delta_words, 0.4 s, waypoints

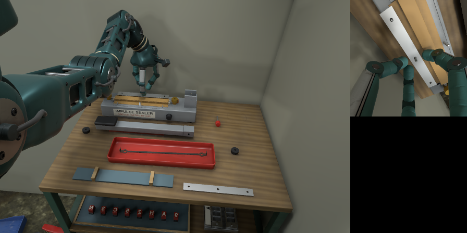R -93 485 766, -1 100 -4, -90 -3 -44, 20, tips 0 -10 153, 30 17 154, -9 5 152. Base. Camera 574, 2 63 78, 100 -4 0

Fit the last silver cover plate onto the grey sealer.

R up 111 tipaway 0 close 2t500500500i497498498m500500500 B500500500
